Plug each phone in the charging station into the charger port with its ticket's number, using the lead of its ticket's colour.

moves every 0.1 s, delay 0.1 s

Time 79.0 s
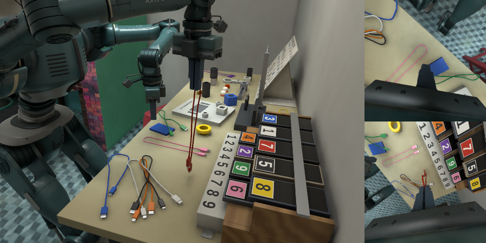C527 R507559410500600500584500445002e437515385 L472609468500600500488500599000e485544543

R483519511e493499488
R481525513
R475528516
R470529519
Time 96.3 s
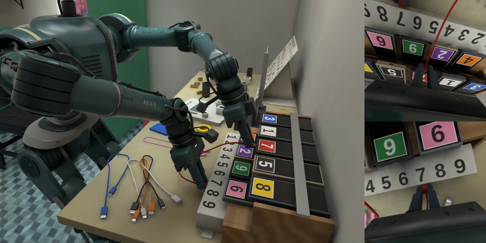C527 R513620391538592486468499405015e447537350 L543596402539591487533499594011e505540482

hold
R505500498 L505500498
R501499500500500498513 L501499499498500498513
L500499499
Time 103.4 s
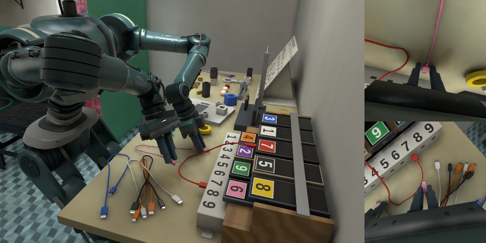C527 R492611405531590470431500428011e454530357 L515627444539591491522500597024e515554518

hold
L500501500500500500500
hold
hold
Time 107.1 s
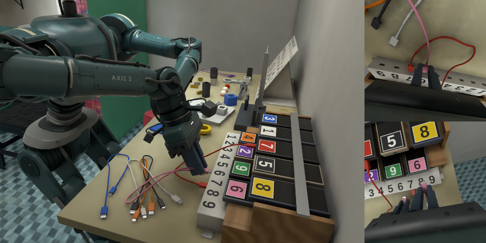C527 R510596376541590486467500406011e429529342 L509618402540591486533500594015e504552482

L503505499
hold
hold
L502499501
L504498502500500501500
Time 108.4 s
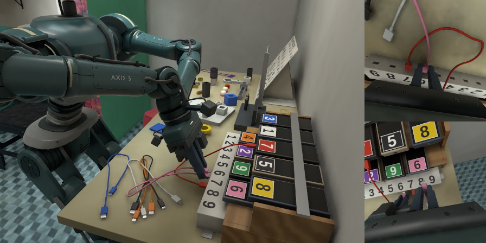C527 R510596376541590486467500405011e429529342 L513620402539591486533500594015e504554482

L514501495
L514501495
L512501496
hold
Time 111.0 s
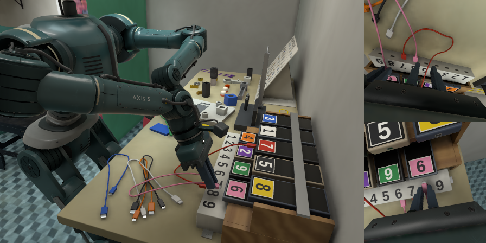C527 R518609378541590486468500405011e438535344 L508605412539591486533500594028e509544491

R506501497
R506502498
R505502498
R505502498
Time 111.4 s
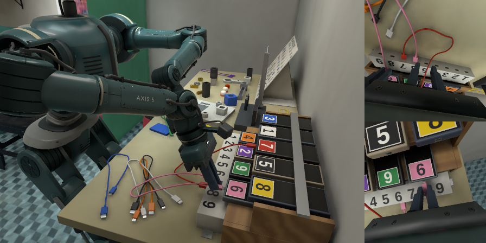C527 R519609377540591486467500406011e439535345 L508605412539591486533500594028e509544491

R507501497e503498502
R509500497e504496503
R511500496
R512501496
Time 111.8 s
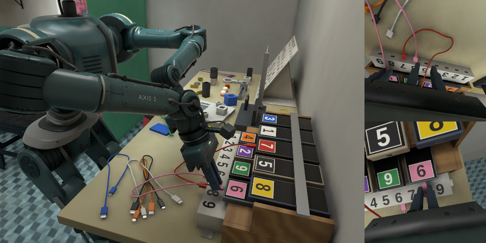C527 R521609376539591486467500406011e440534346 L508605412539591486533500594028e509544491

hold
hold
R510500496
hold
hold
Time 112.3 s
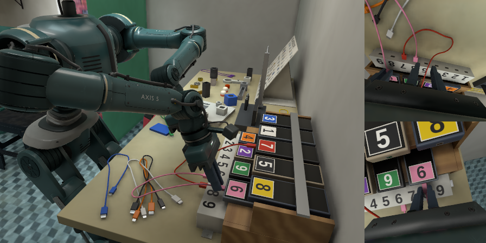C527 R521609376538592486467499406011e441534346 L508605412540591486533500594028e509544491

R506500498
R502499500499500497513
R501499500
hold
hold
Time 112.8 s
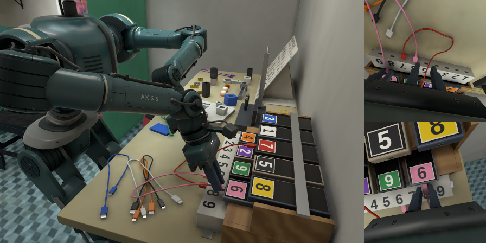C527 R522609376540591486467499406022e441534346 L509606412539591486533500594028e509544491

R499500500 L499500501500500500488
R496498502 L497499503500501501500
R493496504 L495498505500502501500
R488495507501502501500 L491498508501503502500
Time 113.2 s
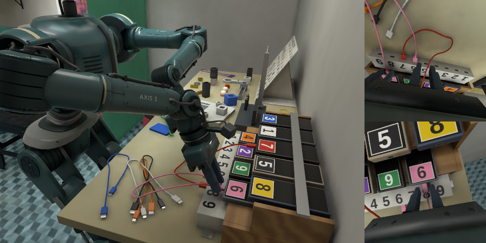C527 R521609376540591486467499406024e440534346 L508605413539591486533500594016e509544492

R485496510501505503500 L488498510502504503500
R486498510502509506500 L485497512502504504500
R489500508504513508500 L482497513502503505500
R491502507504515508500 L479499513502502505500
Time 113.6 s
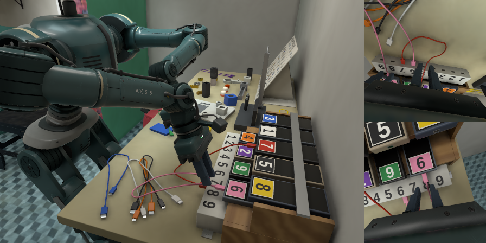C527 R515607380535592484460500408024e440533346 L503604417534593486539500592016e511543495

R491503507504515508500e510497507 L477501511502501505500
R491503507505515508500e508497506 L476505507502500505500
R491503507506515508500 L476509504502499505500
R492504507506515507500 L478513502502498505500
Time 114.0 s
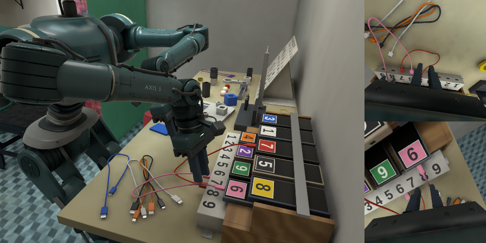C527 R511608383520597485441500420024e444532349 L493605422527595488540500592016e511543496

R492504508506515507500 L481515502502497505500
R492504508507514507500 L484516502502496505500
R492504508508514506500 L487514501502495504500
R492504508508515505500 L490512501501496503500
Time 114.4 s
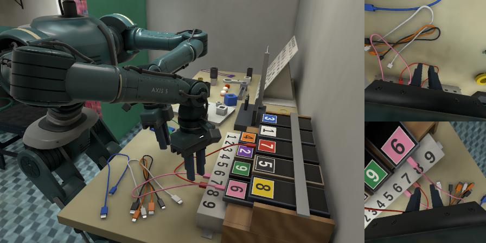C527 R507610387507599492424500435024e446534350 L485611423520598492536500593016e510548493

R493504508508515505500 L493510501501496502500
R493504508508515505500 L495507501501497502500
R493505508508515505500 L496505500
R494504508508515504500e495503496 L498502500500499501500
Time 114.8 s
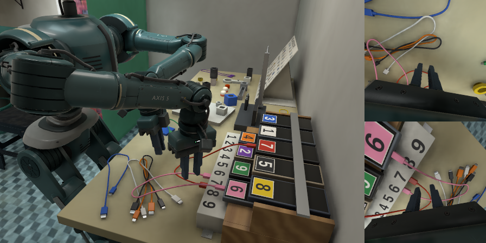C527 R504611390498600504411500454024e445536349 L481615423517598495530500595016e509551491

R494504509509515503500e495503496
R494503508509514502500
R494504508508513502500
R496503507507512502500
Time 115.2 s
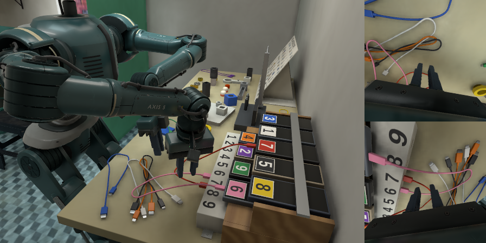C527 R501613394496598517403500475024e443538347 L481616423516599495530500596016e509551491

R497502506506510501500
R498501503503505500500
hold
hold
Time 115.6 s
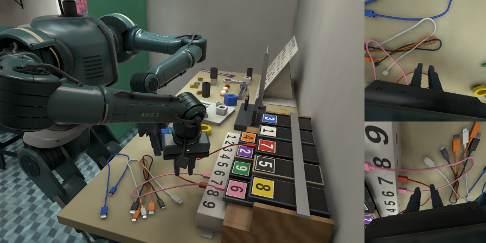C527 R500614396497597526401500489024e441540345 L481616423516599495530500596016e509551491

B498500500
B490500500
B476500500
B461500499
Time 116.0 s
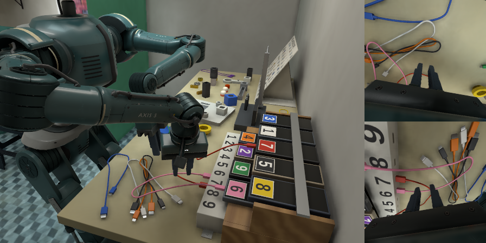C527 R498614397497597526401500488024e439540345 L478616424516599495530500596016e508551492

B451500499
B450500499
B457500500
B471500500
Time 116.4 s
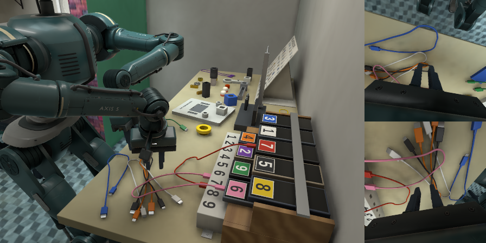C527 R480614403497597526401500489024e421540351 L461615430517598495530500595016e490551497

B488500500
hold
hold
hold
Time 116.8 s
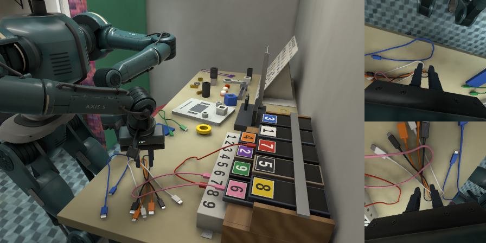C527 R473614405497597526401500489024e413540354 L454616432517598495530500595016e482551500

hold
hold
hold
R500509499500498500497 L507506498500502500500
R500518498500496500500 L513513496500504500500
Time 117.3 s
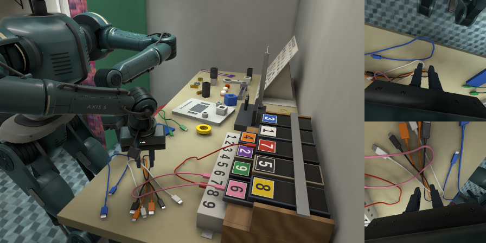C527 R473614405497597526401500489024e413540354 L454616432516599495530500595016e482551500

R501523497500495500500 L515519495500505500500
R501523496500496500500 L513521495500504500500
R500518496500498500500 L508518497
R501512497500499500500 L503514499500501500500
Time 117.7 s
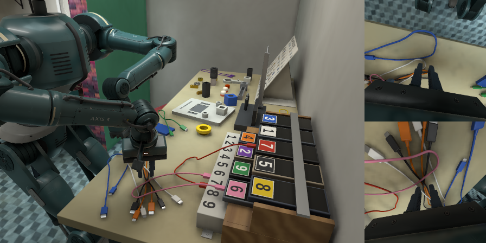C527 R473623404496597525402500483021e415545355 L460623430516599494536500593016e482554501

R501507497 L501509500
R500505498 L500506500
R500503499
hold
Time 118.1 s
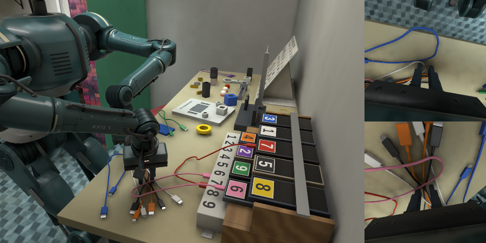C527 R474627402495597525402500482021e415547355 L461627430516599494536500593016e482557500

hold
R500501499500500500479 L500501500500500500484
hold
hold
hold
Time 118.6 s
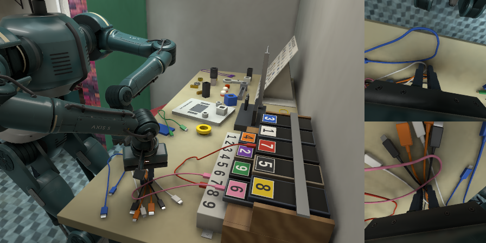C527 R474627402496597525402500481009e415547355 L460627430516598494536500593007e482557500

L500501500
hold
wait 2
L499497502
L498491504
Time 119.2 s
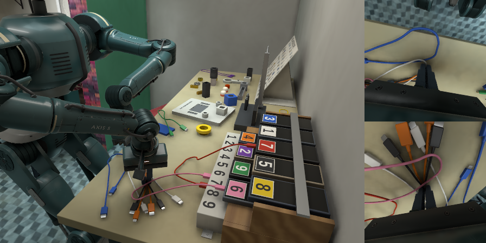C527 R474627402496597525402500481005e415547355 L460627430516598494536500593003e482557500

L499482505
L498475507
L498470508500498499500
L499468509500496498500
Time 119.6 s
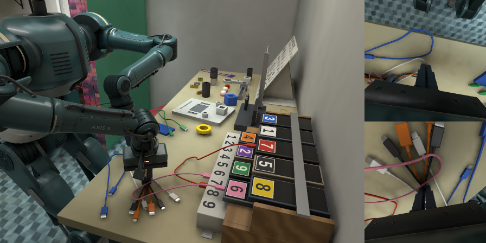C527 R474627402496597525402500481005e415547355 L459620432516598494536500593003e483553503

L500467509500494497500
L500466508500492496500
L501466507499491496500
L501466507499491495500
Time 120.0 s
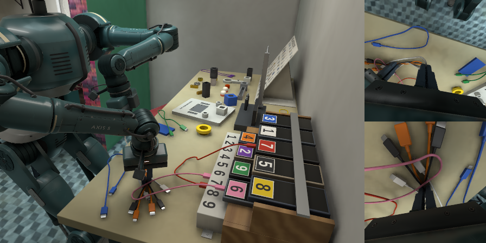C527 R474627402496597525402500482005e415547355 L459604436522597495526499596003e484544505

L501466507499491495500
L501467506500491495500
L502466506500491496500
L502466506500491496500
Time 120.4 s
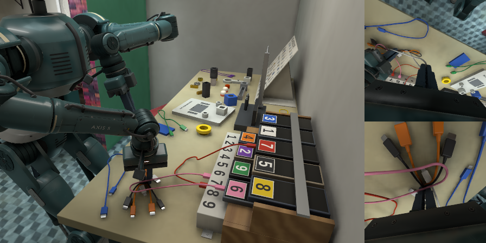C527 R474627402496597525402500482005e415547355 L460589439530595497513499599003e483535505

L502469505500492496500e494474501
L501472503499493496500e492470502
L501475502499494497500e492474502
L501478502500495498500e492476502
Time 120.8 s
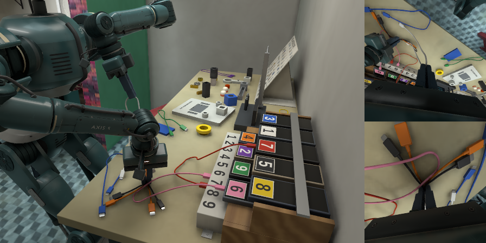C527 R474627402496597525402500482005e415547355 L460578441535594500502499600003e481524506

L501480502500497498500e491475504
L501482501e493481505
L501486501
L501490500
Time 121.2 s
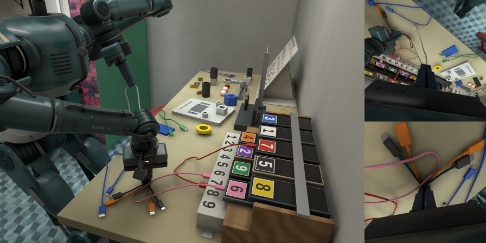C527 R474627402496597525402500482005e415547355 L461568442538593501497500600003e477514507

L500495500
hold
hold
hold
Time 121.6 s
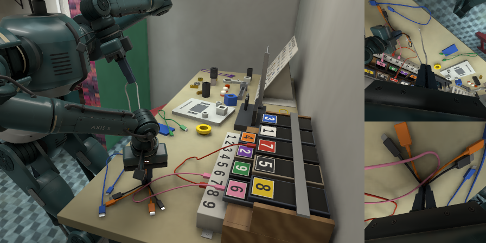C527 R474627402496597526402500482005e415547355 L461566442538593501497500600003e477513508

hold
L501500500
hold
hold
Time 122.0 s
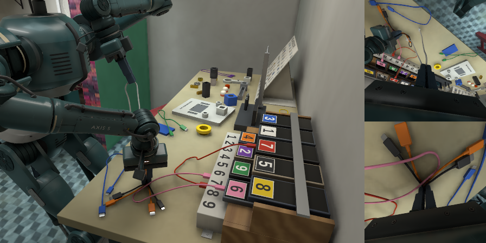C527 R474627402496597526402500482005e415547355 L461566442538593501497500600003e477513508

hold
L498497500500499500500
L495493499
L492489498500498500500e492486498
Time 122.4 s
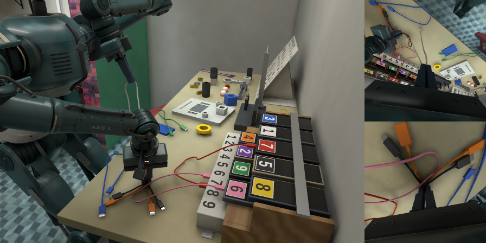C527 R474627402496597526402500482005e415547355 L460565442538593501497500600003e477513508

L491487498500498500500e488480499
L490486499500498500500e489483498
L490486499500497500500e492489497
L491487499e493491497
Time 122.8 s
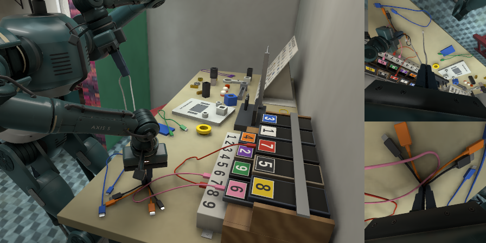C527 R474627402495597526402500481005e415547355 L456560441537593502494500600003e473507507

L491487499500498500500e490487499
L493489500500498500500e489485500
L495490500e490486501
hold
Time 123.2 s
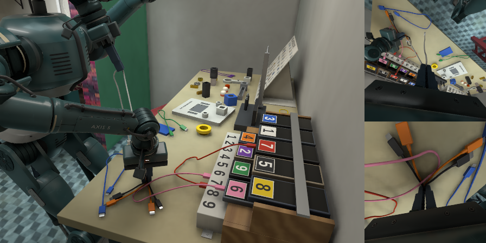C527 R474626403495596527402501481005e415547355 L453556441537593503491500600003e469502506

hold
L499495502
hold
hold
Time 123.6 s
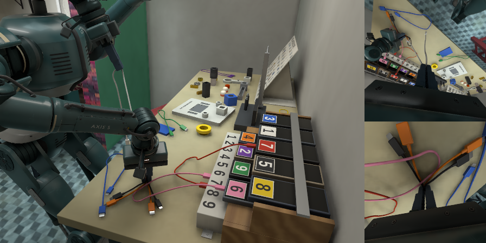C527 R474626403495596527402501481005e415547355 L453556440537593503491500600003e468501506

hold
hold
hold
hold
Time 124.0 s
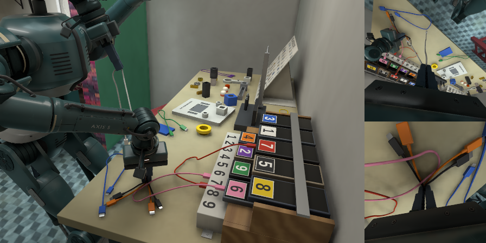C527 R474626403495596527402501481005e415547355 L453556440537593503491500600003e468500506

hold
hold
hold
hold
